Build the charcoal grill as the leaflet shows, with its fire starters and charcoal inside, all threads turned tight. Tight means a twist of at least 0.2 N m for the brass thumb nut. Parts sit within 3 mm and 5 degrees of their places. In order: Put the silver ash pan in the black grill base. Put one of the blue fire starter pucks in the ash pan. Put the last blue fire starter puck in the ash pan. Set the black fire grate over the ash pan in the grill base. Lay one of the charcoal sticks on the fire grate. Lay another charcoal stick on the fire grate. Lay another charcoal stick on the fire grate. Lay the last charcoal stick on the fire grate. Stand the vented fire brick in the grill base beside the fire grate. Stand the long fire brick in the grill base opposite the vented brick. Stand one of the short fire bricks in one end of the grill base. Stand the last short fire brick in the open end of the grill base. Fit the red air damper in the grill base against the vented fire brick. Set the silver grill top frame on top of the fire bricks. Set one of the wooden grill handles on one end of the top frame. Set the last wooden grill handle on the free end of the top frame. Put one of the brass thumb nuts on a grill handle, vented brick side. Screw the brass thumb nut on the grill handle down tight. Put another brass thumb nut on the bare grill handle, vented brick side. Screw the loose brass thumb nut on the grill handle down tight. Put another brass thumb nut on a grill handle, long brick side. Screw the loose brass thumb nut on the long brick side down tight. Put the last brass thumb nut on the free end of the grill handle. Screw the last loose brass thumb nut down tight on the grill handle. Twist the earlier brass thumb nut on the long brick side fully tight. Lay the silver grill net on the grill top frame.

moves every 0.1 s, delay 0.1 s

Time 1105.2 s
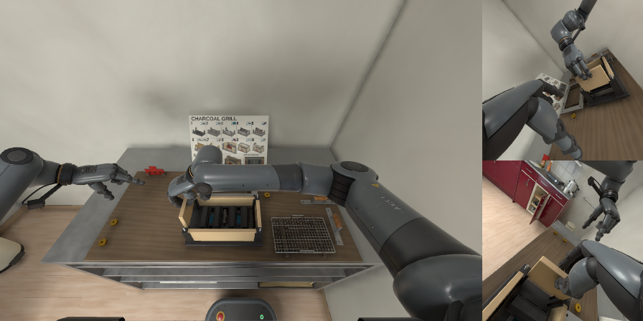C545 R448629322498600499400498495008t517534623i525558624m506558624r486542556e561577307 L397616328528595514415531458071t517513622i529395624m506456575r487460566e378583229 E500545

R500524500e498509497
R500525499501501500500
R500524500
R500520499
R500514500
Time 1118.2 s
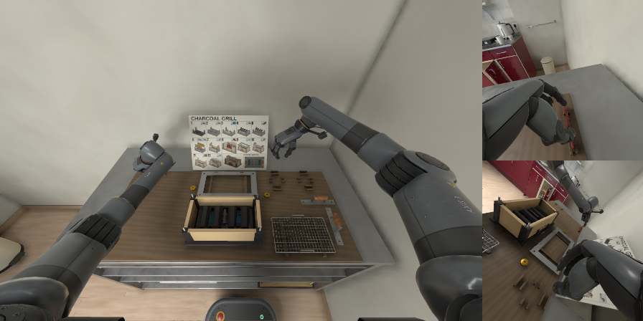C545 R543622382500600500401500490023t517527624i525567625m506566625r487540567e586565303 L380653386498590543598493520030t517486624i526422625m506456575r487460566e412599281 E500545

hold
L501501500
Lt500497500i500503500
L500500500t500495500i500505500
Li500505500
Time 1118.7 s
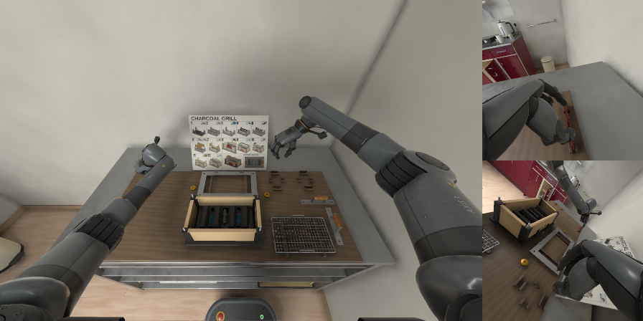C545 R543622382500600500401500490023t517527624i525567625m506566625r487540567e586565303 L380655386498590543598493520028t517485624i526423625m506456575r487460566e413599282 E500545

Lt500496500i500506500
Lt499496500i499506500
Lt500496500i500501500
Lt500496500
Lt500499499i500504499
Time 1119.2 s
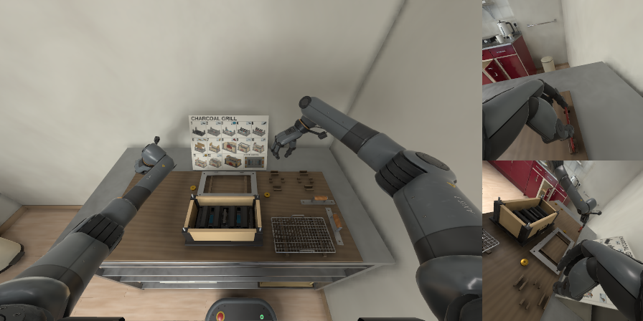C545 R543622382500600500401500490023t517527624i525567625m506566625r487540567e586565303 L380655386498590543598493520020t517478624i526428625m506456575r487460566e412599281 E500545

Lt500495499i499509498m500500499r500500499
Lt501492498i499512497m500500497r500500497
Lt501489498i499511498
Lm500500497r500500497
Lm500500497r500500497
Lm500500497
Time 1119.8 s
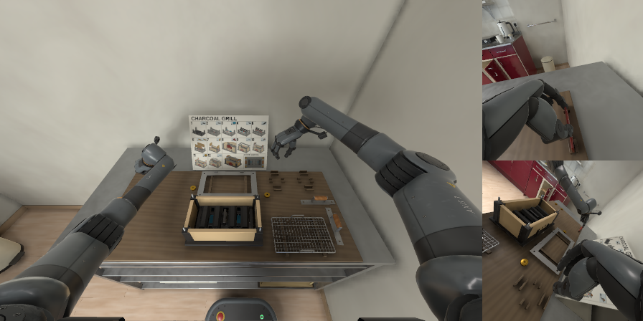C545 R543622382500600500401500490023t517527624i525567625m506566625r487540567e586565303 L380655386498590543598493520018t516478623i525431625m506456571r487460563e413599281 E500545

Lm500500497r500500497
hold
Lm500500497r500499497
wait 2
L501499500t502490498m500499498r500499498
hold
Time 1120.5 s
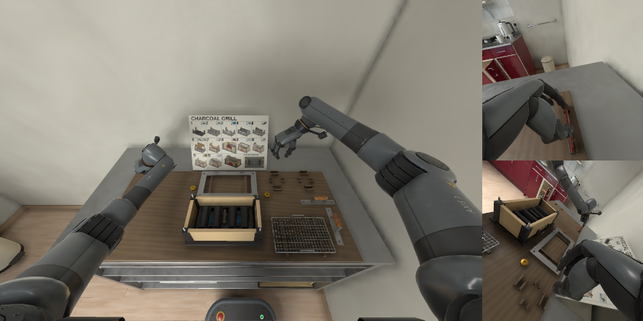C545 R543622382500600500401500490023t517527624i525567625m506566625r487540567e586565303 L380655386497590543598493520018t516478623i525431625m506456565r487459558e413599281 E500545

hold
hold
L500489499
L499479499500501500500
L499475500500507500500e483496492
L499476499500513500500
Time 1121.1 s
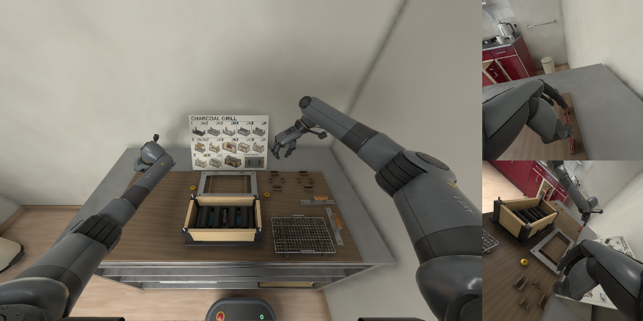C545 R543622382500600500401500490023t517527624i525567625m506566625r487540567e586565303 L380649386498590543598493518018t516478623i525431625m506455564r487458556e409599280 E500545

L500475498500517500500
L503475497500519499500
L511481494500520499500
L518487491500520500500
L523491489500520500500
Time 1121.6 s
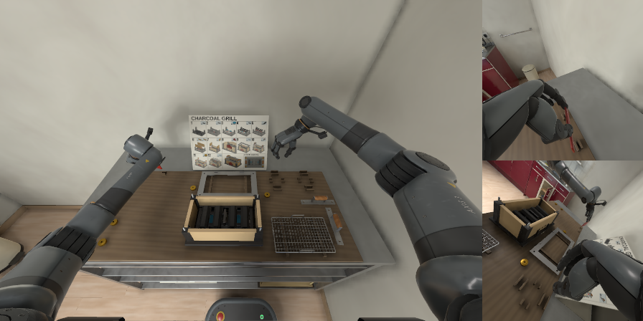C545 R543622382500600500401500490023t517527624i525567625m506566625r487540567e586565303 L385637384514590541598493482018t516478623i525431625m506455564r487458556e399598270 E500545

L524492489500520500500
L525493489500520500500
L525493489500520499500e487495484
L525493488500520499500e486493485
L525493488500520500500
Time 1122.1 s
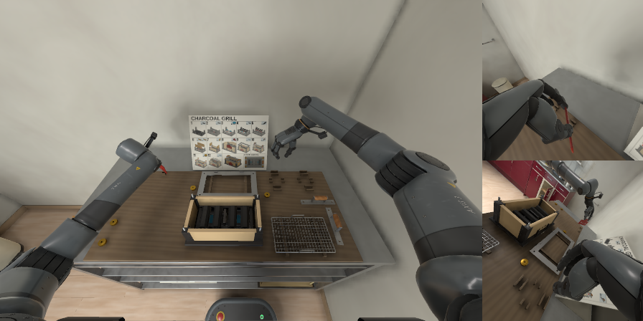C545 R543622382500600500401500490023t517527624i525567625m506566625r487540567e586565303 L397634379527590534587493450018t516478623i525431625m506455564r487458556e392597260 E500545

L525493489500520500500
L525492489500520500500
L525493489499520499500
L525493489499520499500
L525492489500520500500t503490499m500500499r500499500
